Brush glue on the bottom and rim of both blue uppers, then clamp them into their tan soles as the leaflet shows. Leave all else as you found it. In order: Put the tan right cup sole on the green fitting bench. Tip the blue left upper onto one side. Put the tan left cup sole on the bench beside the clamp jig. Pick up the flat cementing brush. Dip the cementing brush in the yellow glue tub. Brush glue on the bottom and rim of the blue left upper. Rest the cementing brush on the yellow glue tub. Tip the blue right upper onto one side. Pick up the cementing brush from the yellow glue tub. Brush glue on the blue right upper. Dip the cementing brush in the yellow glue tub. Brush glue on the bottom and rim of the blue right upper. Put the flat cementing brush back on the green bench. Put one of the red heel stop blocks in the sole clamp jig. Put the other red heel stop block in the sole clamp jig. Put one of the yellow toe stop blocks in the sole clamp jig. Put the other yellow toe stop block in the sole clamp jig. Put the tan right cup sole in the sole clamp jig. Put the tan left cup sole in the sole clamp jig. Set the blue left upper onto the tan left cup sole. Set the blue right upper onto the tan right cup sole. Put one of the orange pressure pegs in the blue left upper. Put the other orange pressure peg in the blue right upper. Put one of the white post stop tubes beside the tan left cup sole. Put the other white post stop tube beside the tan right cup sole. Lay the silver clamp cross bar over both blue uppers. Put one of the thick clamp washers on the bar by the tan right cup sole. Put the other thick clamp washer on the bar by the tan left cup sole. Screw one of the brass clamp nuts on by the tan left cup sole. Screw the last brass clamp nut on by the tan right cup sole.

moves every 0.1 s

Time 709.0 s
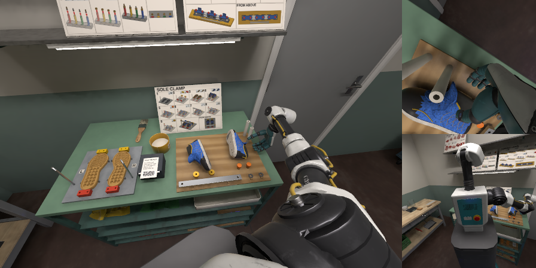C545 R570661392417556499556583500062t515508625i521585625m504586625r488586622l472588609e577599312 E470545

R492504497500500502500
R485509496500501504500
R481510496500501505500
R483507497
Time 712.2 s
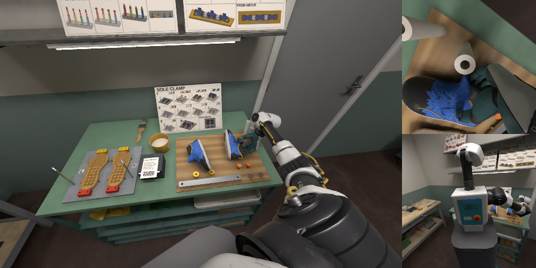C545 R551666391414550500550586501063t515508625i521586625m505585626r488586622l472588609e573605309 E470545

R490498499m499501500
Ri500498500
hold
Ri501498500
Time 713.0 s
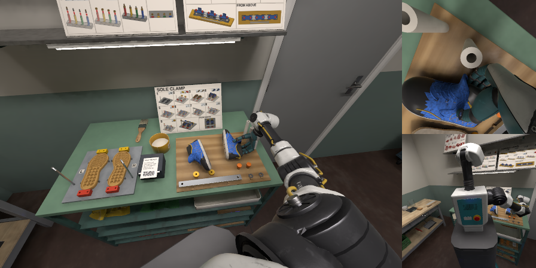C545 R550666391413550500550587500056t515511625i521582625m504582625r488583622l473583609e572606309 E470545

Rt500503500i500495500m500495500r500495500l500496500
Rt500504500i500495500m501500500r500500499l500496500
Rt500499500i500495500m500501500l500496500
R497496499500500497500i500495500l500496500
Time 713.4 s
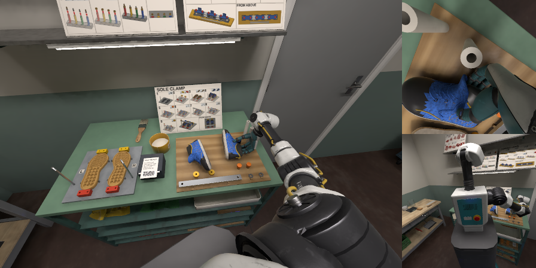C545 R550666391414550500550586500054t515511625i521578625m504581625r488582621l473579609e572606309 E470545

R495493499500500493500i500495500l500496500
R491490498500500487500i500495500l500496500
R488487498500500481500t500503500i500499500m500499500l500501500
R485486499500500478500t500509499i500497499m500497499r500499500l499500500
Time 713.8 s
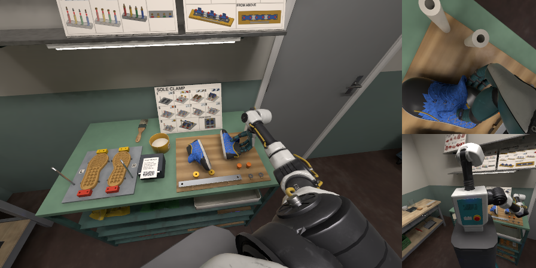C545 R547662391426567500567574500052t515511625i521576626m504581625r488582621l473577609e570609308 E470545

R482486499500500476500t501513499i500495499m500496499
R481488499500500474500t500505500i500497500m500499500l500501500
R480489499500500474500t500506499i500494499m500497500l501499500
R479491499500500474500i500493499l501500500
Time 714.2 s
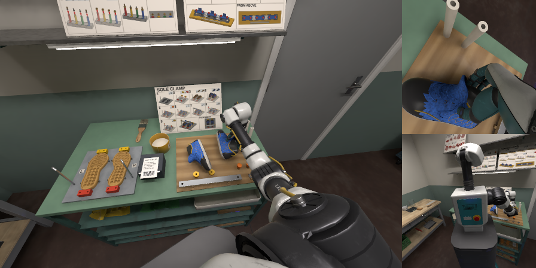C545 R541658392454589500589546500047t515514624i521575625m504578625r488581621l473577609e553615311 E470545

R478493499500500474500
R477495499500500474500t501507500i500495500r500499500
R478497499500500475500
R481499499499500479500
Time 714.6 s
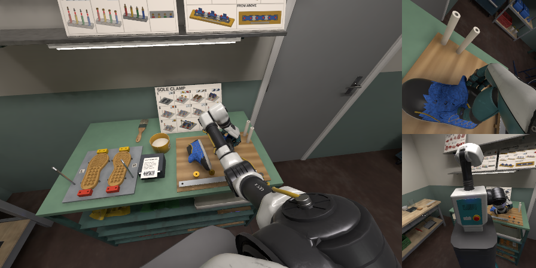C545 R534656392488599500599512500047t514514624i520574626m504577625r488581621l473577609e531617313 E470545

R486500499499500484500
R491501499500499490500
hold
hold
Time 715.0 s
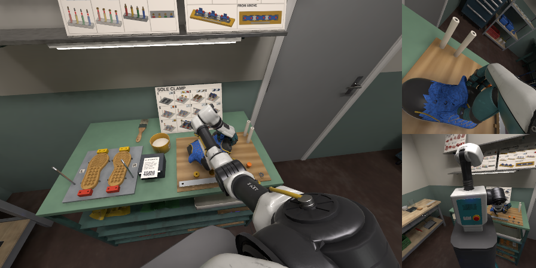C545 R532656392500600500600500500047t514514624i520574626m504577625r488581621l473577609e523616313 E470545

hold
R500498499500500500500
hold
Rt502508499i500495499m500498500
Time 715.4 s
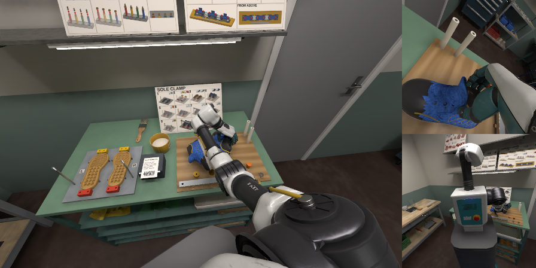C545 R532655392500600500600500500045t515515624i520573626m504577625r488581621l473577609e523616313 E470545

Rt502508499i500495499m500498500
R500498498m500498500
Rm500498500
R500498499i500495499
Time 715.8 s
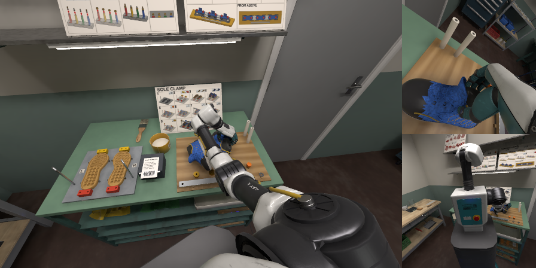C545 R532655391500600500600500500043t515516624i520572625m504575625r488581621l473577609e523616312 E470545

hold
hold
hold
hold
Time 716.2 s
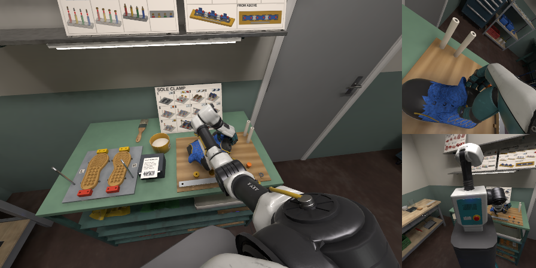C545 R532655392500600500600500500042t515516624i520572625m504575625r488581621l473577609e523616313 E470545

hold
hold
R500499498t500505500i500497500
R500502498t500501500i500499500m500499500
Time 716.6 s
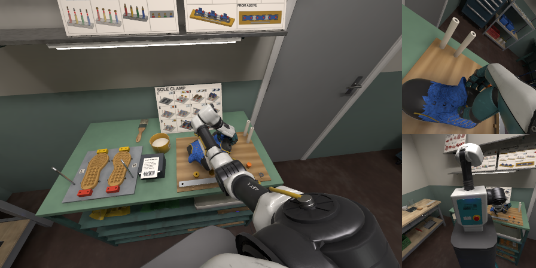C545 R532655392500600500600500500043t515516624i520572625m504575625r488581621l473577609e523616313 E470545

R500503498t500498500i500502500m500502500r500502500l500502500
R500503498t500497500i500504500m500504500r500504500l500504500
Rt500493500i500512500m500509500r500508500l500509500
Rt500493500i500512500m500509500r500506500l500509500
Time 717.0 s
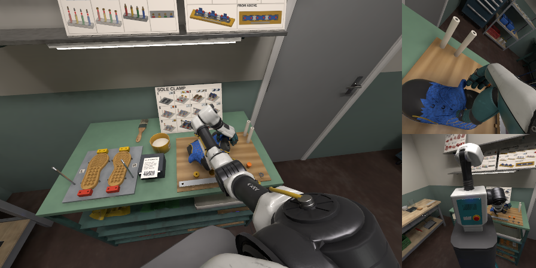C545 R532656392499600500600501500058t515507624i520580625m504581625r488586621l473584609e523616313 E470545

Rt500495500r500501500
hold
R498501499t501501500
R492505499t501503500
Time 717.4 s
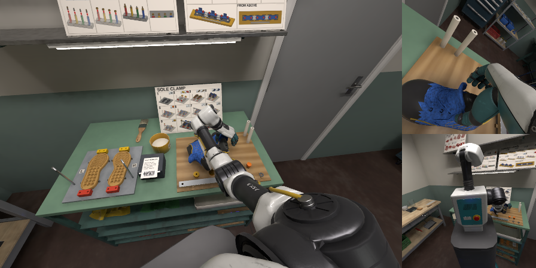C545 R531657392500600500600500500069t514502624i520585625m504585625r488586621l473588609e522616312 E470545

R487509500t501504500
R486511500500500499500t501505500
R487511501t501505500
R487512500500500500500t500503500
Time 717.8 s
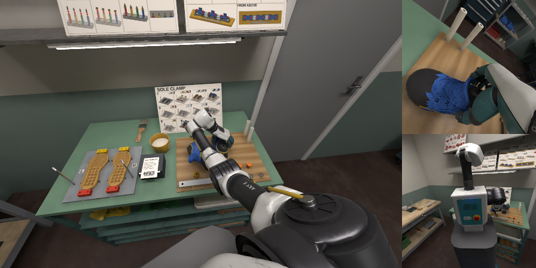C545 R526662392501600500600499500064t516507624i520585625m504586625r488587621l473588609e518614313 E470545

R489511500
hold
Ri501500500r500499501l499500500
hold
